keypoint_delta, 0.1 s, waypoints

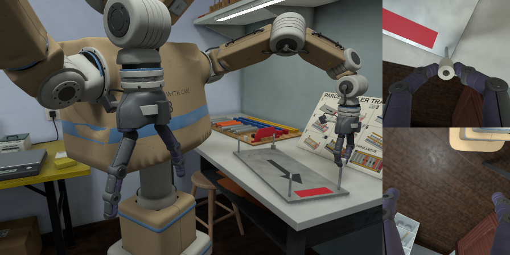R -68 183 366, 0 100 0, 59 0 81, 126, tips 0 -74 146, 0 74 147. L 468 319 770, 0 100 0, 79 0 61, 15, tips 0 16 145, 0 -16 146. Base. Camera 428, -1 24 97, 100 3 0

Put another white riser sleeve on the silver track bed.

R500500500499500499499501499i500500500 L498514500493500491515501509t500492497i500512495 B500499500
